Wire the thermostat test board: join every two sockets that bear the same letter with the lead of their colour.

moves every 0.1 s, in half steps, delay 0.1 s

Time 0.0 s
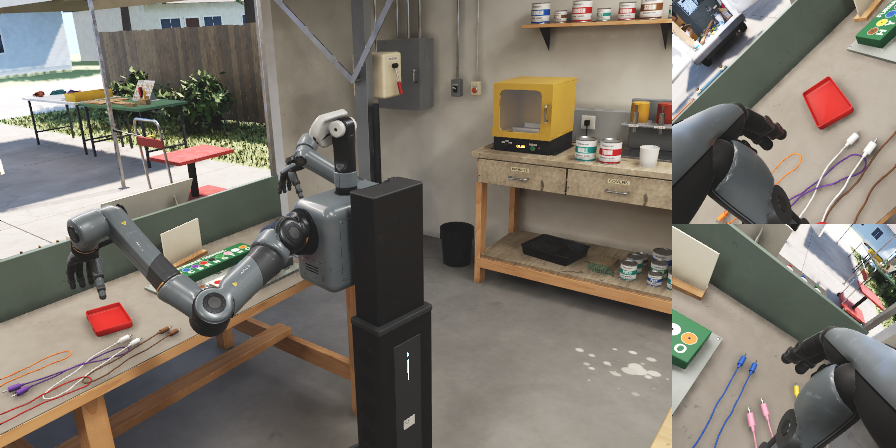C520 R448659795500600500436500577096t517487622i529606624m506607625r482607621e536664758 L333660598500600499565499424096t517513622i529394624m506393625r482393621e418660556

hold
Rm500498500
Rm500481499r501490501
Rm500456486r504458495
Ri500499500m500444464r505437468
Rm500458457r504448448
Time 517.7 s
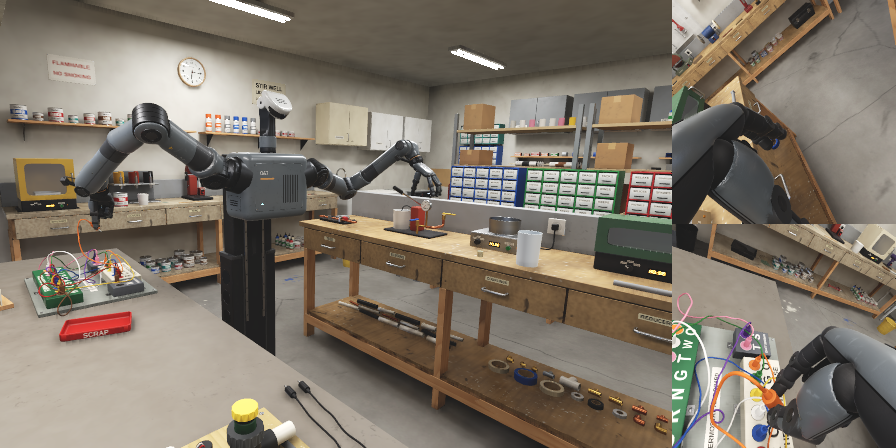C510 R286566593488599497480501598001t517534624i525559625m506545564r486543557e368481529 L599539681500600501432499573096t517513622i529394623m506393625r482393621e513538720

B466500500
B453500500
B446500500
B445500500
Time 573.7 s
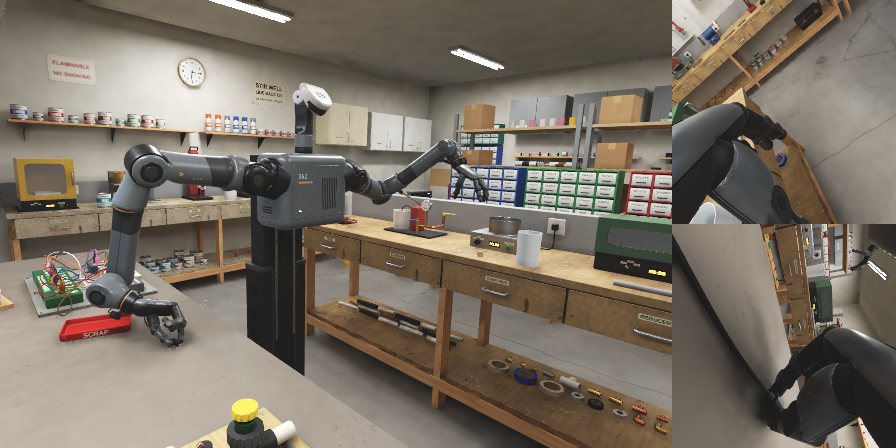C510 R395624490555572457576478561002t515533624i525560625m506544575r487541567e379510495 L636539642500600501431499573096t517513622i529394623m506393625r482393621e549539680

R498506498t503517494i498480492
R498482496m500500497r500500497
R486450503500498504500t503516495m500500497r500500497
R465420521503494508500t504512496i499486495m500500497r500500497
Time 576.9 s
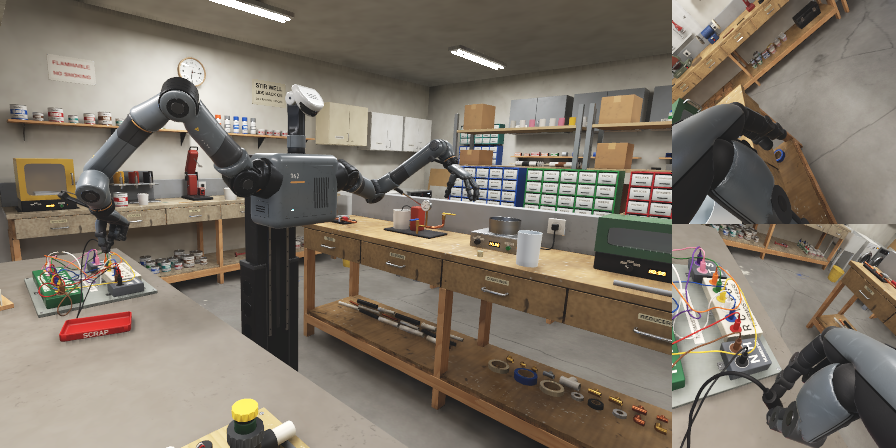C510 R323574542483599500514502599002t517533623i524558625m506545563r486543556e396467509 L627539651500600501431499573096t517513622i529394623m506393625r482393621e542539688

B438500500
B435500500
B435500499
B437500499
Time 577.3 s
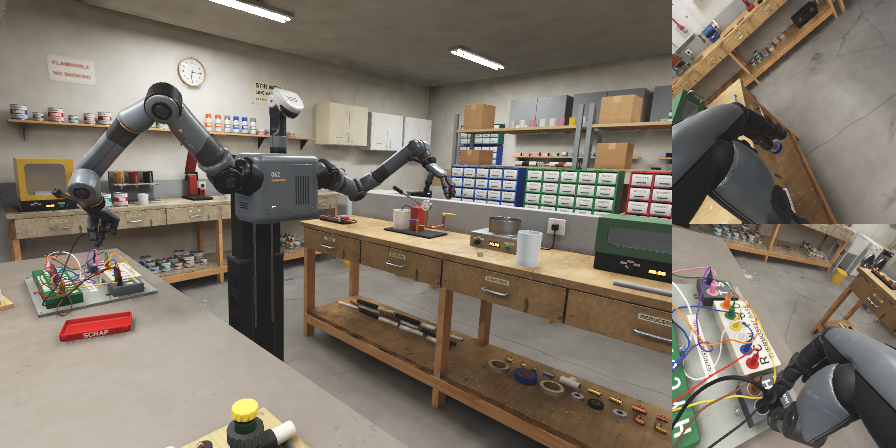C510 R304574562484599500514502599002t516533623i524558625m506545563r486543556e378467528 L608539671500600501431499573096t517513622i529394623m506393625r482393621e524539707

B441500500
B448500500
B456500500
B467500500
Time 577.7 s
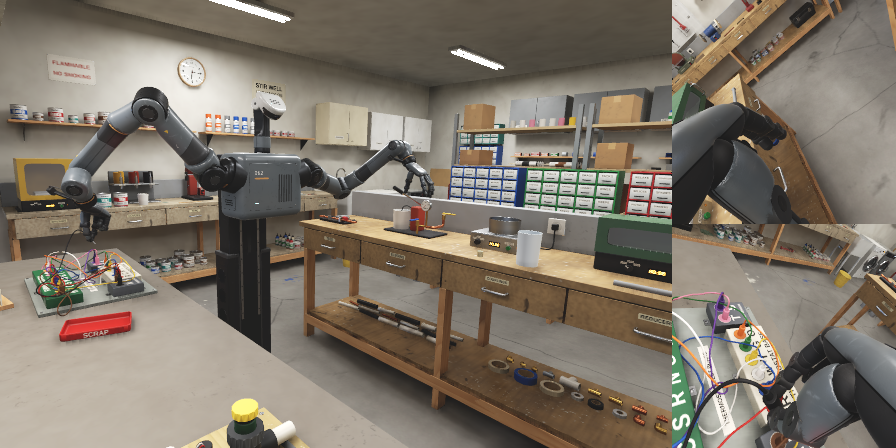C510 R287574580484599500514502599002t516533623i524558625m506545563r486543556e361467547 L591539690500600500431500573096t517513622i529394623m506393625r482393621e507539725

B478500500
hold
hold
hold
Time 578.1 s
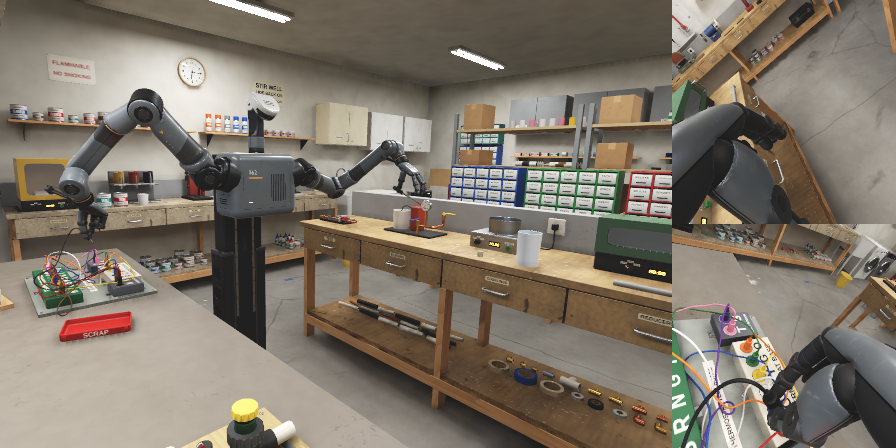C510 R282574586484599500514503599002t516533623i524558625m506545563r486543556e354467555 L586539695500600500432500573096t517513622i529394623m506393625r482393621e500539733

hold
hold
hold
hold
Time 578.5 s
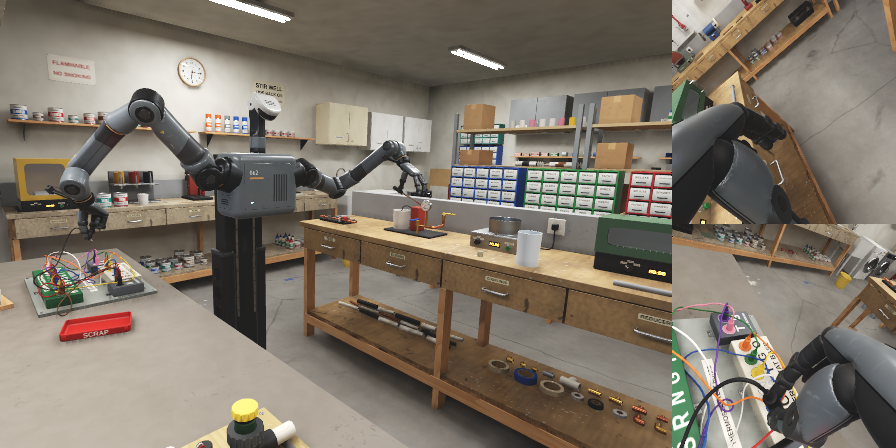C510 R283574585484599500514502599002t516533623i524558625m506545563r486543556e354467554 L587539694500600501432499573096t517513622i529394623m506393625r482393621e500539733

hold
hold
hold
hold
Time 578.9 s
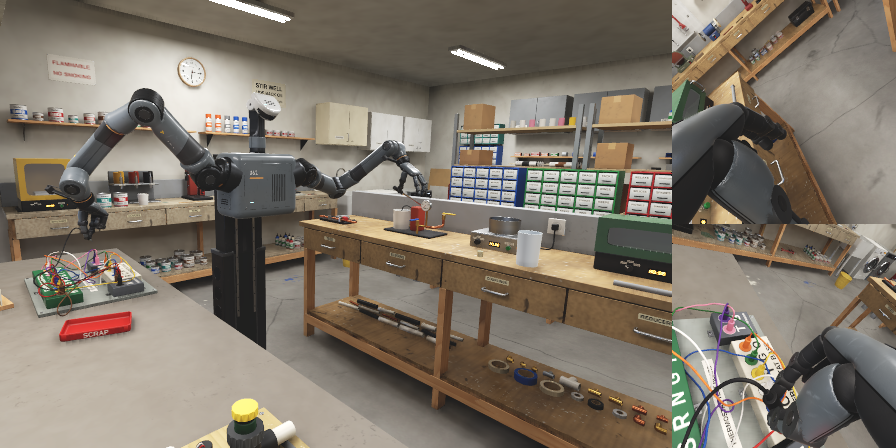C510 R283574585484599500514502599002t516533623i524558625m506545563r486543556e354467554 L587539694500600501432499573096t517513622i529394623m506393625r482393621e500539733

R482510507497492510500
R463520513495480520500
R445530520492468531500t502510497
R432538525489462539500t502511497i499490496
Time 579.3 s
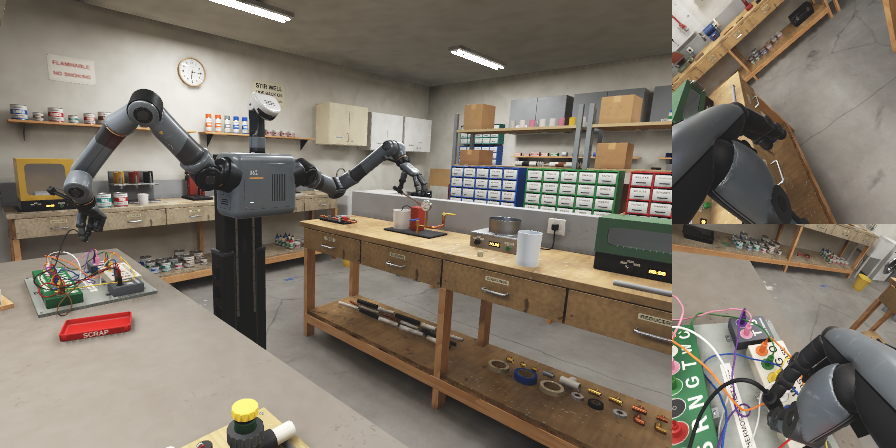C510 R277577587475597495504506600002t516533623i524558625m506545563r486543556e353467555 L586539695500600501431499573096t517513622i529394623m506393625r482393621e500539733

R434538525485464539500t502513496i499488495
R440532525485468535500t503515495i499486494
R448528524486470531500t504516495i499485494
R459526519488476525500t505518494i499483493
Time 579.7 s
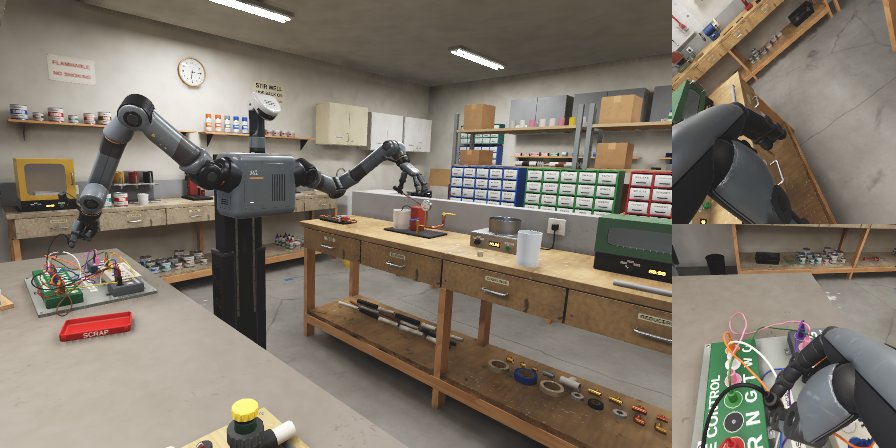C510 R263584591454586476476514596001t515534623i524557625m506545563r486543556e344470559 L586539694500600501432499573096t517513622i529394623m506393625r482393621e500539733

R467522512490482521500e464536503
R471520512491484517500e475556462
R471520510493484515500t505514495i499486494e478564453
R473522508491486515500t504508498i499492497e479570457
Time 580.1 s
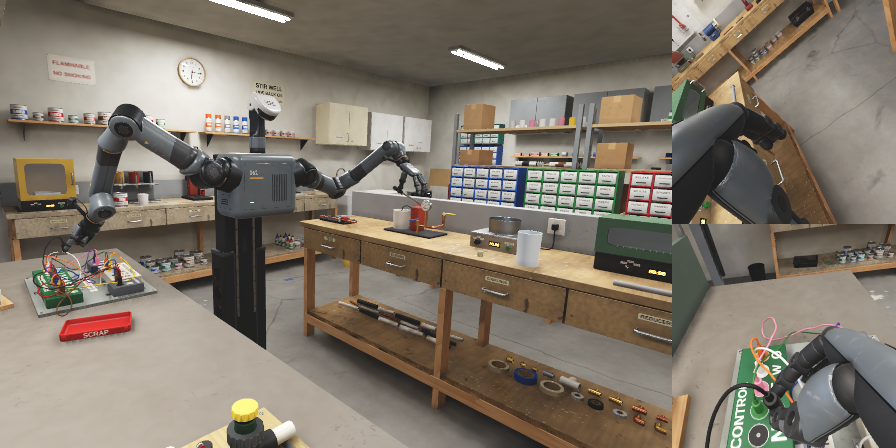C510 R255589593447576462460517590000t515535623i524557625m506545563r486543556e335478561 L587539695500600501432499573096t517513622i529394623m506393625r482393621e500539733

R477540508493488513500t504507498i500493497e477584460
R482564507495490508500t503508498i499492497
R488568503t503510497i499490496
R496556500498498502500t503512497i499488496e485562491
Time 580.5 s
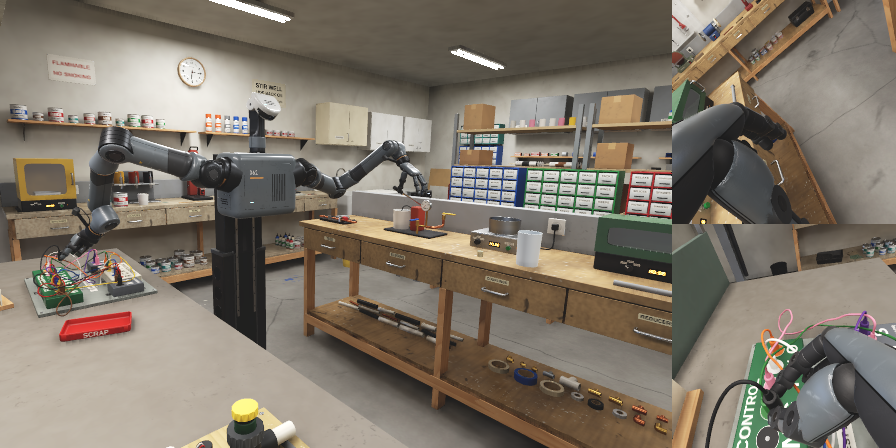C510 R251599594446570454451518585001t516534623i525558625m506545563r486543556e330496553 L586539695500600501432499573096t517513622i529394623m506393625r482393621e500539733

R500534498t502512496i499486495e492530499
R500512502t502507498i499491497
hold
hold
